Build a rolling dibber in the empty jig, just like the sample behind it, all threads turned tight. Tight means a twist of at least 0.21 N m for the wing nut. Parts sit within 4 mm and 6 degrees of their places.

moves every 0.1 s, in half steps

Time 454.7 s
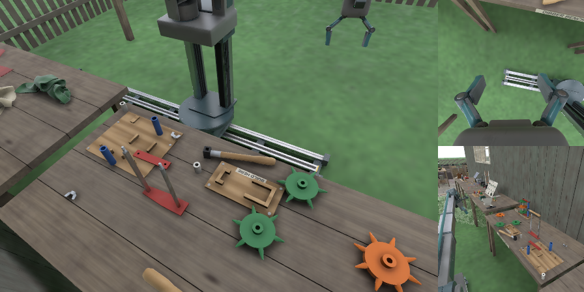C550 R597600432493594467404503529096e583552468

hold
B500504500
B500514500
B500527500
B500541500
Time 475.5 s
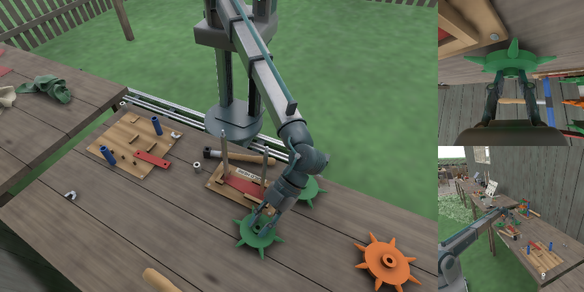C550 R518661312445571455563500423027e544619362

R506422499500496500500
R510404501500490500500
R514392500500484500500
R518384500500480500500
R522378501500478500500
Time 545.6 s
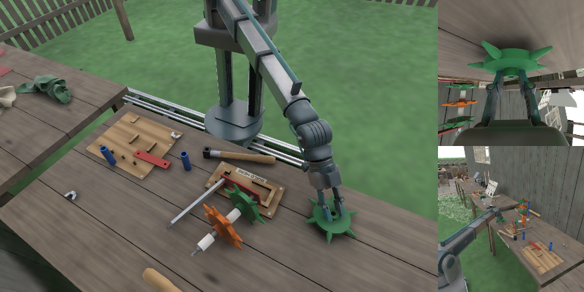C550 R571662320523572435594499533029e551618381

R500506502
hold
hold
R500500500
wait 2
R500500500500502500521
hold
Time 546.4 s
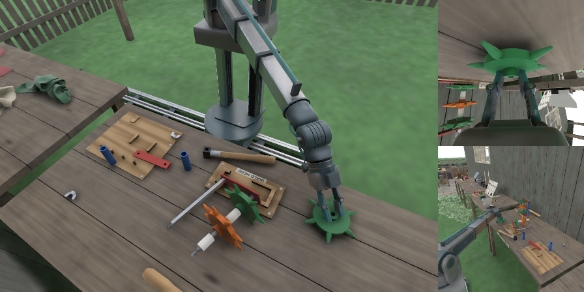C550 R571663320523572435594499533029e551618381

hold
R500500500500500500500
hold
hold
hold
hold
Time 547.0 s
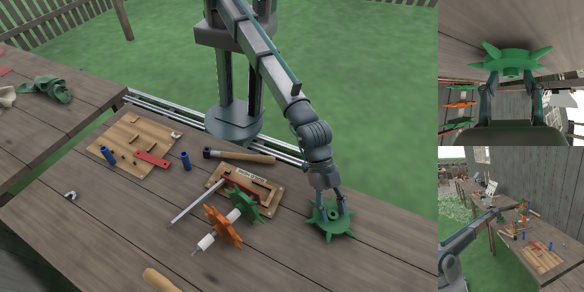C550 R571663320523572435594499533050e551618381

R492480519
R482456535502500500468
R454428536506506499500
R426410522510510499500
R398408496514516498500
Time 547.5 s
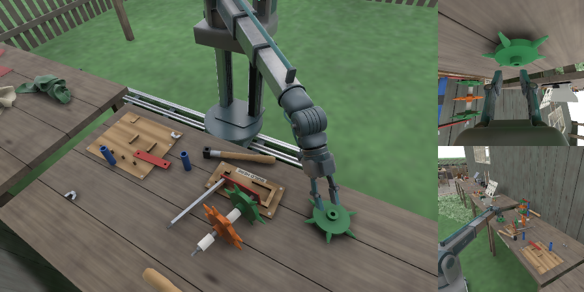C550 R564652325521574436595498530028e547610385

R384410475518520498500
R378416462522524497500
R373420455524528497500
R368424451525532495500
R366430451525536495500
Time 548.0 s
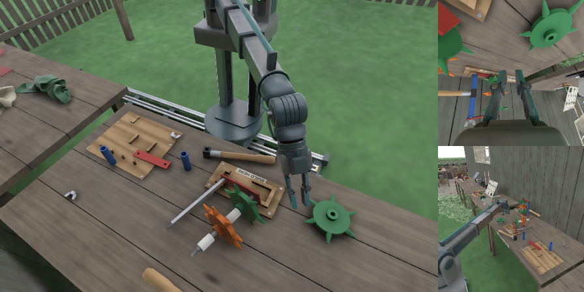C550 R540636317513582445599492513018e531592375

R362436452527542492500
R360444452529546490500
R356456453530548486500
R352470451530550484500
R352488451532552480500
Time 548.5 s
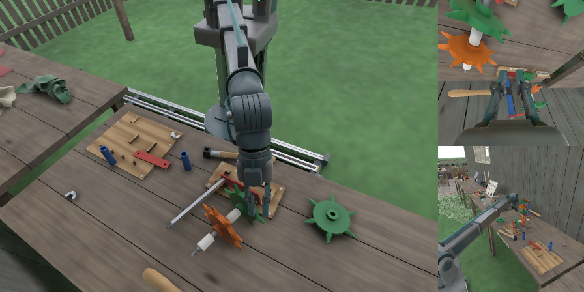C550 R513627308506591459597485480018e511578358

R352508453531554476500
R355532455529554474500
R361552458525552472500
R370570461522548471500
R380580466518546471500
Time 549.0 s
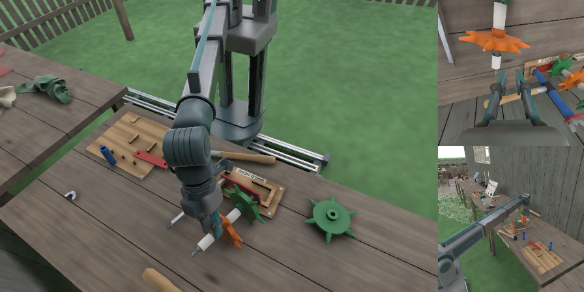C550 R486635300511596473580475446018e485581342

R400574473515538476500
R421564480510530483500
R452540488507518489500
hold
hold
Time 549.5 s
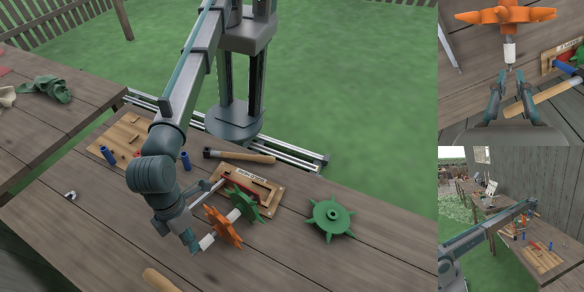C550 R474644297517596477567471432018e468590335

hold
R498500500
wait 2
R501516496
R505532491
R509548489
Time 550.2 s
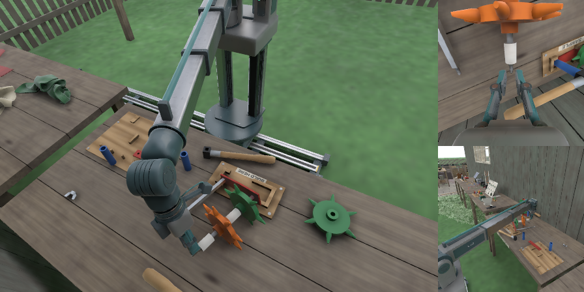C550 R474647296517596477567471432018e468592334

R510554487
R513548492
R516540498
R517526506
R518512514
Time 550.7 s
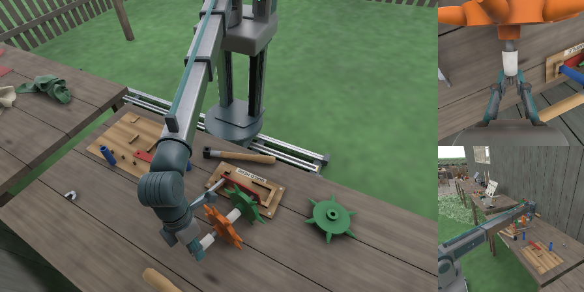C550 R476655295517596477567471432018e470600333

R518504516
R519502518
hold
hold
hold
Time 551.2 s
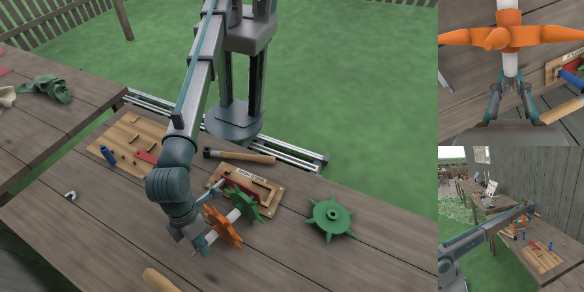C550 R479656298517596476567471432018e473600336

R500500502500500500482
hold
R500500500
hold
hold
hold
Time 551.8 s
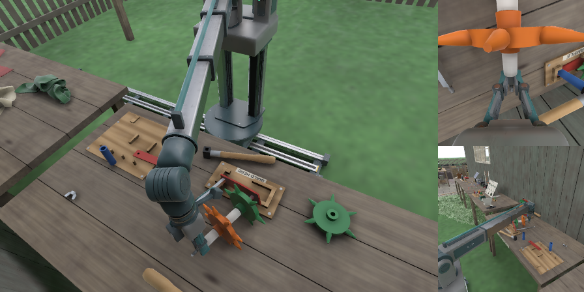C550 R479655298517596476567471432011e473600336

hold
hold
R506488501495500509500
R513476504492500517500
R519462508487500526500
R524454513484500530500
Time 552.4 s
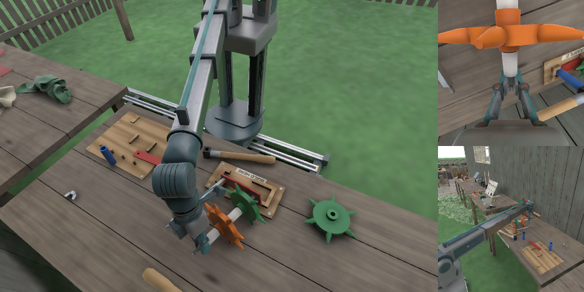C550 R481653298511596474569474433011e477598338

R526448515482500531500
R529446518480498529500
R527444523477498525500
R528442527475498524500
R528442529473500524500
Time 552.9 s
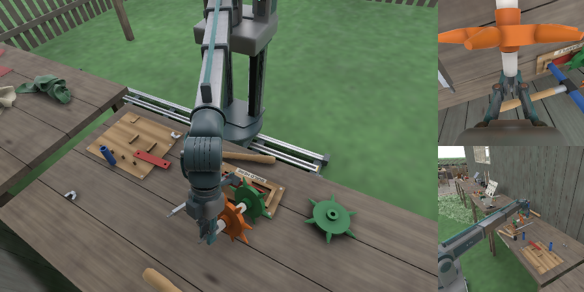C550 R486643302493592461575479437011e491592349

R527442533473502524500
R527444535473502524500
R525446537473504522500
R525448539473506522500
R525450539475508522500
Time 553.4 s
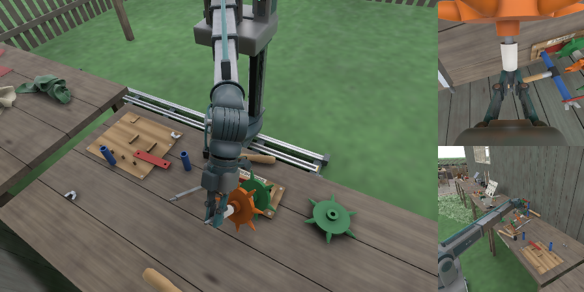C550 R490633308478580445577479440011e502588364

R523456539477508521500
R521462534480508519500
R515474524485506512500
hold
hold
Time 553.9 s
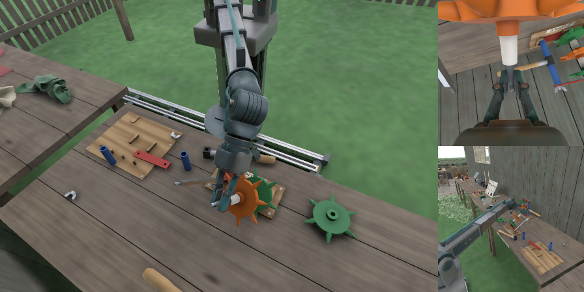C550 R494627314467570436577481439011e511588375

hold
hold
R509490509495502507500
R518484516490502513500
R529476522487504520500
R536474525485504524500
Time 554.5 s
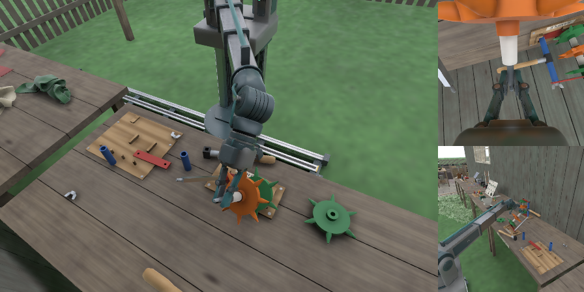C550 R496625315463565434578483439011e515589378

R540476525485506526500
R546476524486504528500
R548480524486504528500
R549482522486504530500
R550484524486502528500
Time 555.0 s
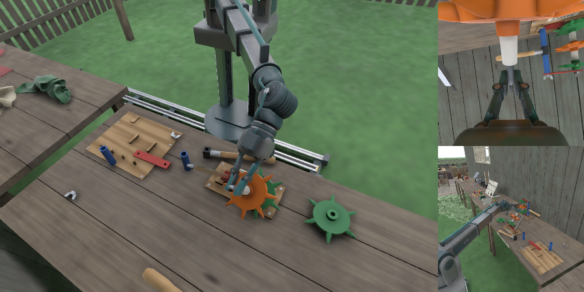C550 R504620320450550429578492439011e529593385

R552486525486502528500
R550486528483502526500
R549486532481500525500
R545486534481500521500
R543484537478496517500
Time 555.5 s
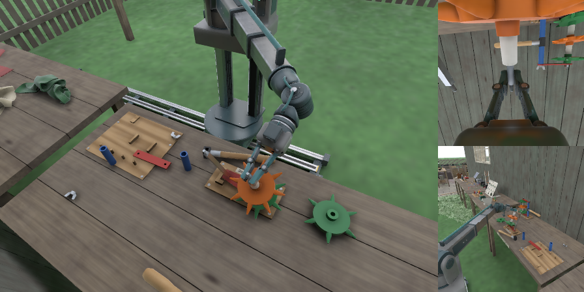C550 R513618325442531425579500439011e541600392

R539484533480496513500
R537484531481494509500
R532484530483492508500
R530484530485490508500
R529482532485490508500
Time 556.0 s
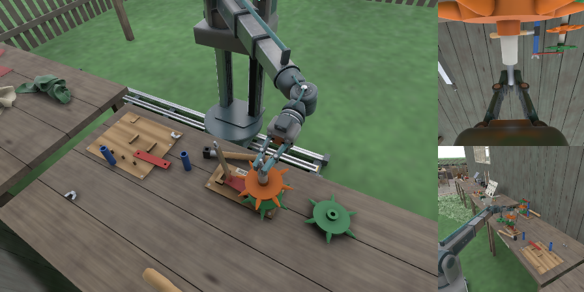C550 R520616331443517420581497442011e546605401

R529482532485490510500
R529484534483492510500
R527488537483494510500
R525490535483494510500
R520490532483496512500
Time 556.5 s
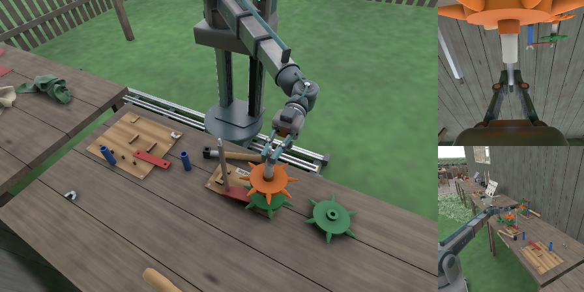C550 R526614337447506415584494447011e548609410

R515490524
R510492515493498509500
hold
hold
hold
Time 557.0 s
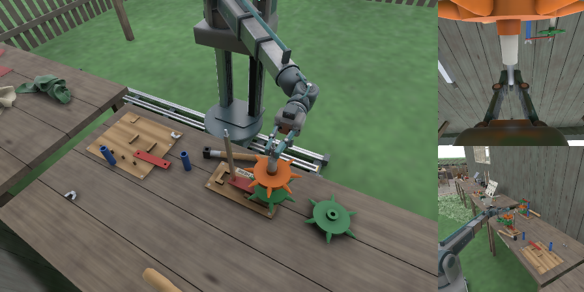C550 R528613340448499414586495448011e549611413

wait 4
R498494502
hold
hold
R498496502501504504500
R496496503499510504500
R496498503499512504500
R497498504499514504500
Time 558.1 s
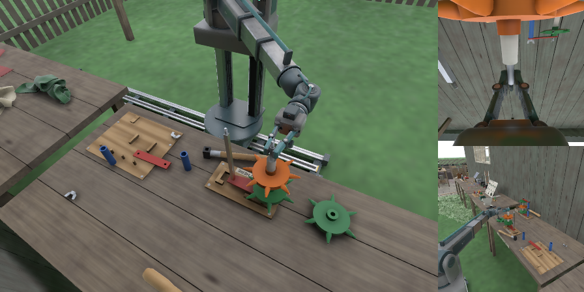C550 R527614340445498417583495445011e550612412

R493500505
R491504507
R487508508
R487510508
R487508508
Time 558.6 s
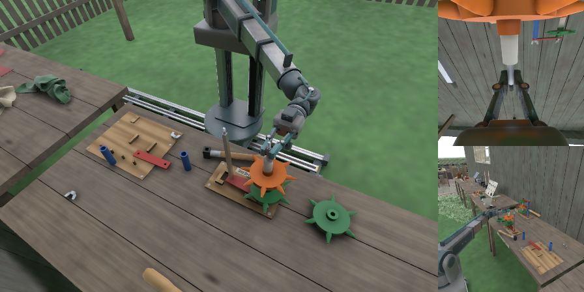C550 R525616342442498419581495442011e551614411

R489502508
R489498510
R489496510
R489496510
R487496510
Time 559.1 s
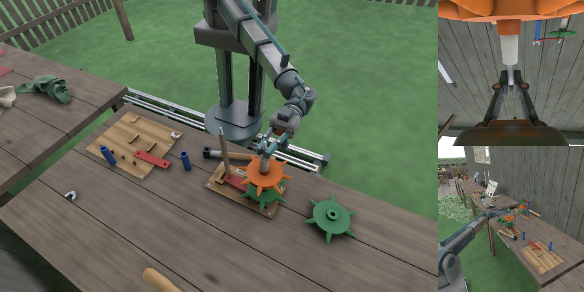C550 R523616343442498419581495442011e549614413

R485496510
R487496510
R493500505501500504500
R500502502503500506500
R506506497503500508500
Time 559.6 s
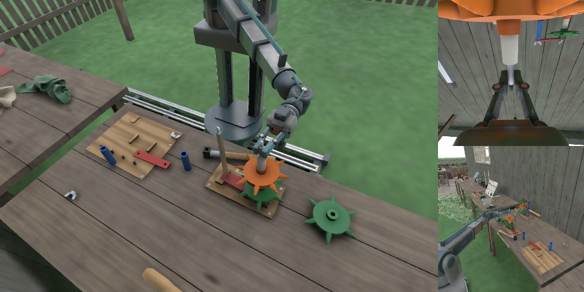C550 R521617344442498419581496442011e547615414

R508506497
R509506495503500510500
R511506494
R511508494505500507500
R510506497505500507500
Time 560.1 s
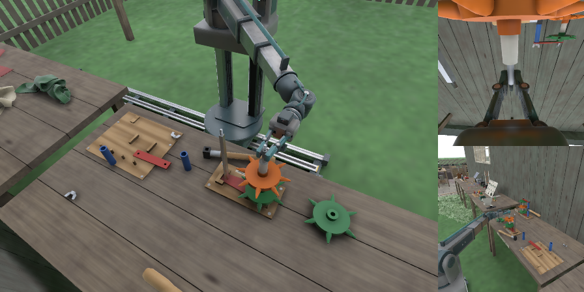C550 R523619343442497419581500442011e549617413

R508504497
R504500499
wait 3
R500500500500500500521
hold
hold
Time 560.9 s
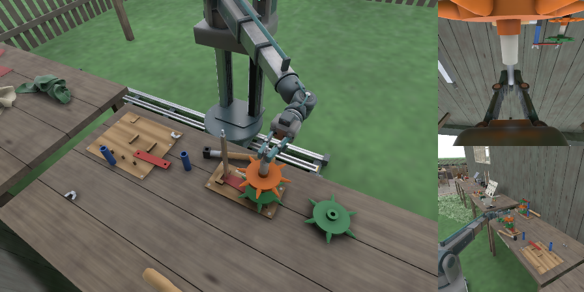C550 R524620342442497419581501442011e549618412

hold
hold
hold
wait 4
R502502500
hold
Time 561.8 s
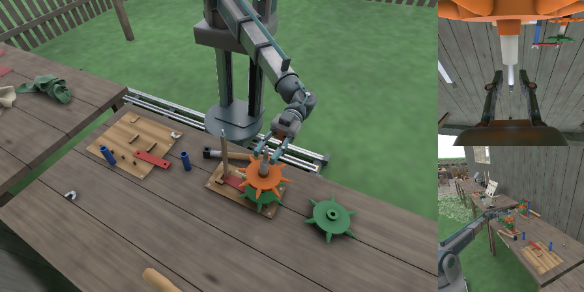C550 R524620342442497419581501442032e549618412

hold
hold
hold
R517500524
R535504552
R554514586509494493500
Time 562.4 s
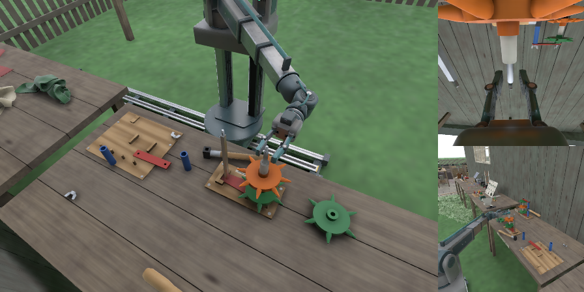C550 R525620344442497419581501442032e551618415

R561530607520488485500
R554554614537480477500
R539578612551474471500
R521598596560470468500
R506610578564468467500
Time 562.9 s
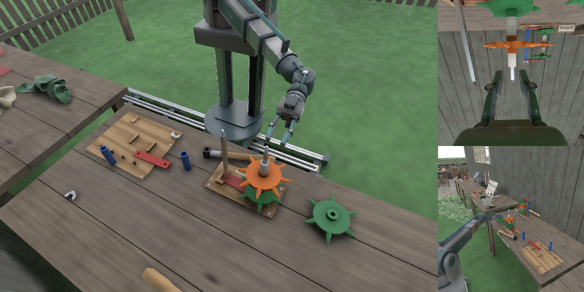C550 R535631365453524415588502452032e552614436

R490612548566466469500
R479608521567466471500
R469596492563468475500
R464584475556470478500
R469568464540478484500
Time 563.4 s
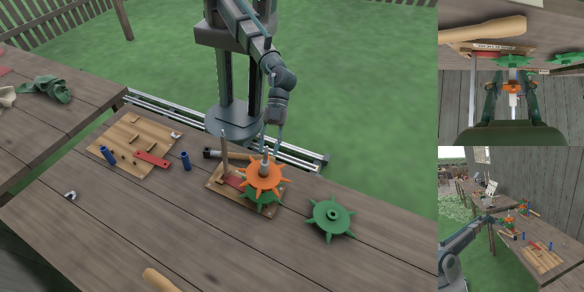C550 R531651369478564427596501472032e537611435

R477556461525486491500
R485548462
R489544463
R488534471
R485524480502498500500
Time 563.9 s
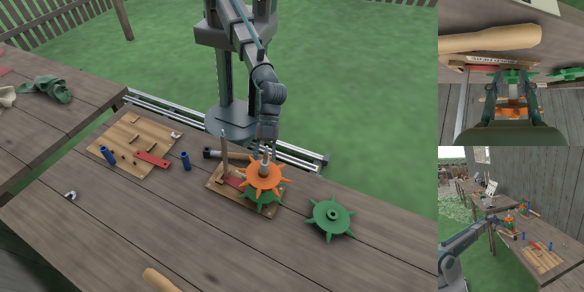C550 R527661362485573433598500478032e531616424

R483514490502494500500
R481506496500486500500
R480502499500480500500
R480500501500474500500
R480500501500472500500
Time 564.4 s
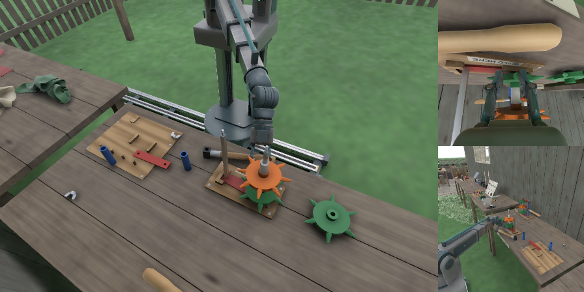C550 R524662361491573433599500487032e525617424

R482500498500474500500
R486500498500482500500
hold
hold
R500500500500498500500
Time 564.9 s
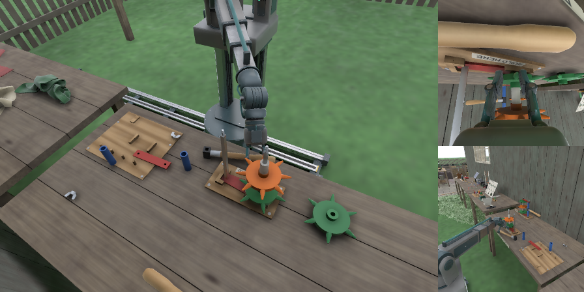C550 R521662361499573432600500499032e519617424

hold
hold
hold
R503480520
R507456537
R515420550500504500500
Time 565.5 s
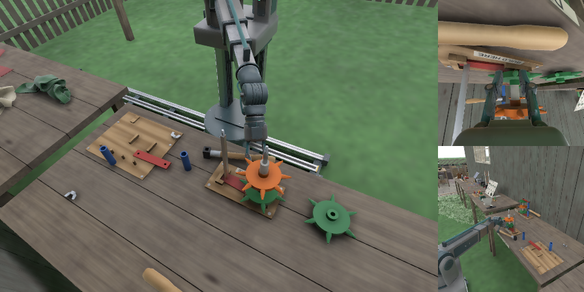C550 R522659364499573432600500499032e519615426

R521392550498508500500
R524376531500516500500
R525376509500522500500
R518406487500522500500
R510448472500518500500
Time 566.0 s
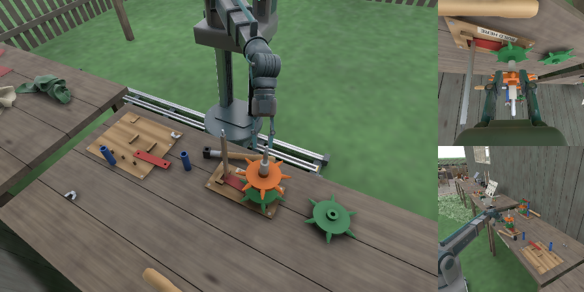C550 R526638368492573432599500488032e525597431

R501490466
R497518464
R492528469
R489526475
R486518484498496500500
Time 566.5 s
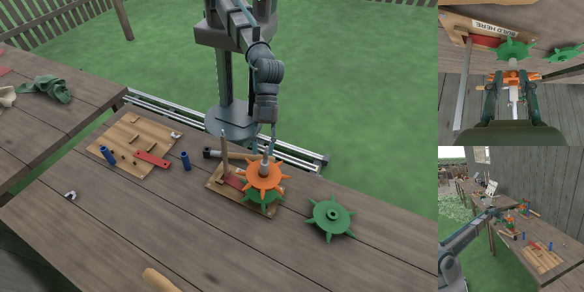C550 R525640362490573433599500485032e527598425

R483508492498492500500
R481504496500484500500
R480502499500476500500
R479500497500472500500
R479500497500470500500
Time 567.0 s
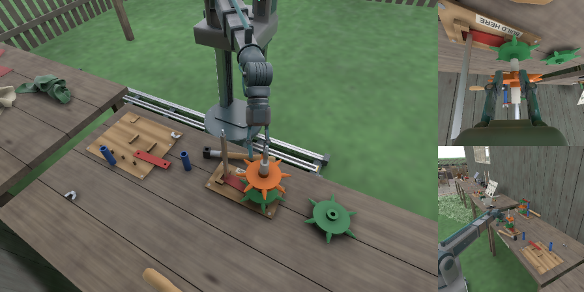C550 R522641361498573432600500498032e520599424

R479498497500470500500
R479500497500470500500
R481500494500470500500
R481500494500470500500
R483500494500472500500
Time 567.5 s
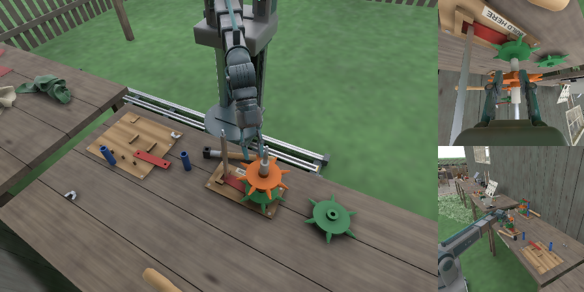C550 R518641360512573433598500517032e511599423

R483500494500474500500
hold
hold
R498500498500496500500
hold
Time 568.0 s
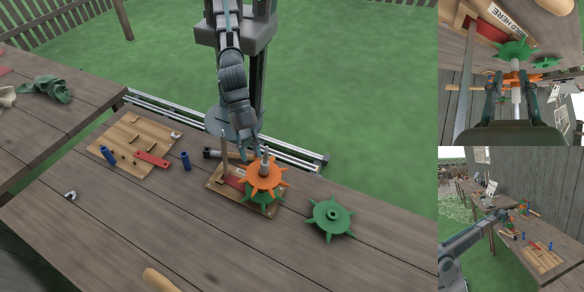C550 R516641359518573434596500527032e505599422

R500500500
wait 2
R498480518
R503460536500498500526
R528440541500496500500
R563432530498492500500
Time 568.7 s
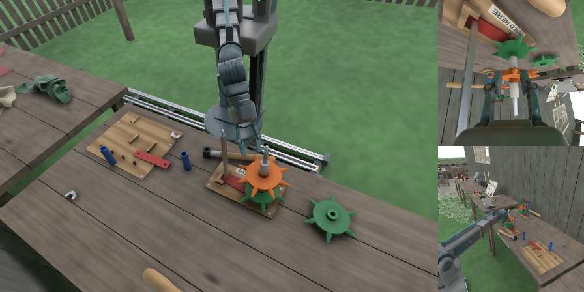C550 R517637363519573435596500528041e505595425

R597444499498488500500
R619460470498484500500
R627480442498484498500
R627496426498484498500
R622514415498484498500
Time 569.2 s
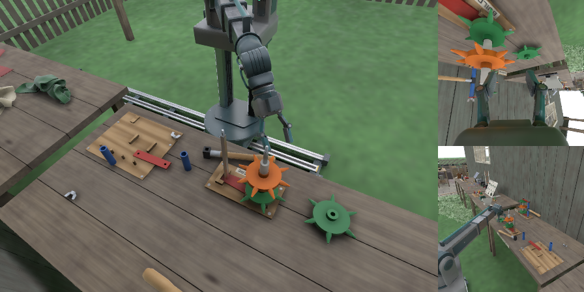C550 R538629358524572436593501536058e520589419

R615532408498484498500
R602552405498486498500
R592570405498486498500
R580586408498488498500
R571592414498488498500
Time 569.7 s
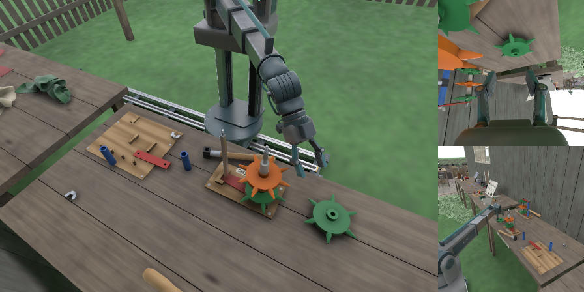C550 R557639340531571437589500545058e534598400

R557586428
R545572445500494498500
R528546466
hold
R505510493500498500500
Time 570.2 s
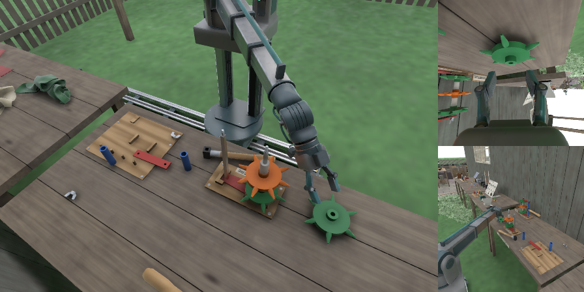C550 R566652330534571438588500548058e541609389

hold
hold
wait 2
R507514489
R513528476
R521546461
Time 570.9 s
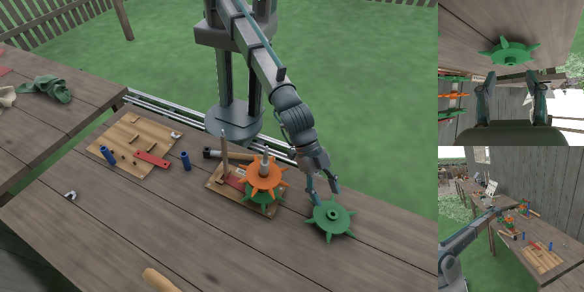C550 R566653328535571438587500549058e541611388

R526554452
R524550456
R520540465
R513524478
R507512489
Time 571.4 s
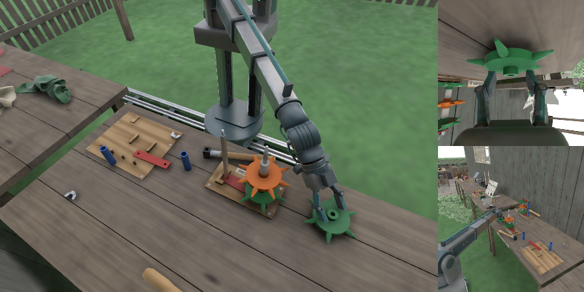C550 R570662321535571438587500549058e545618380

hold
R500502500500500500460
R500500500500500500460
R500500500500500500460
R500500500500500500460
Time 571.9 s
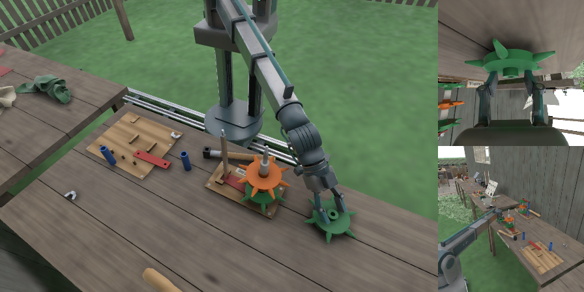C550 R571662320535571438587500549047e545619379

R500500500500500500460
R500500500500500500466
hold
hold
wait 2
R498476500
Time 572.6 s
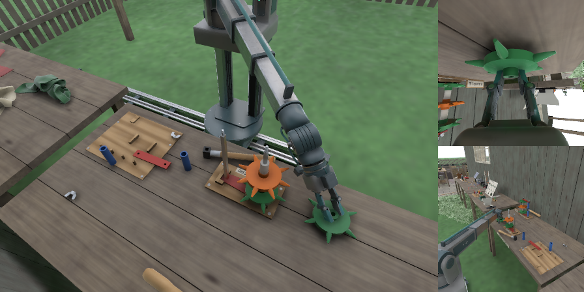C550 R571662320535571438587500549027e545619379

R494450503500502500500
R484420504500504500500
R473402510500506500500
R461394511498508500500
R452388515498510500500
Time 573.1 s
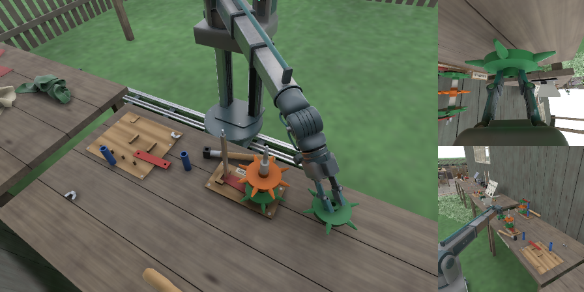C550 R567647322533571437589500546027e543607381

R444384518498514500500
R438380520500516498500
R434378523500518498500
R431374525500520498500
R425372528500524500500
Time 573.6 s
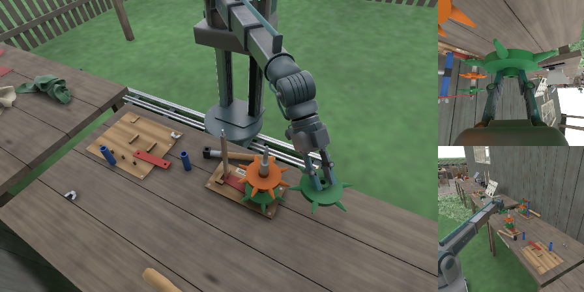C550 R556627325527571434593500537027e536587387

R420372533500528500500
R412374538500534500500
R409378545498540500500
R400388554498550500500
R397404562500558502500
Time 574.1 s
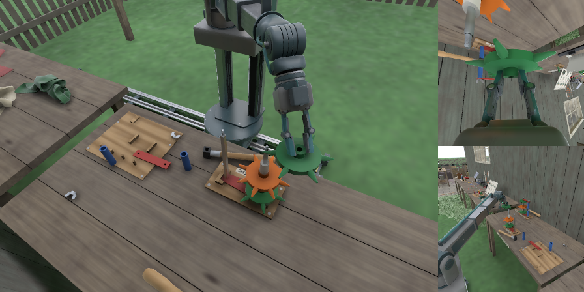C550 R538601334509570430599500512027e529567397

R401438562500558502500
R415474558500552500500
R439506541500536500500
R465524525500522500500
R485524510
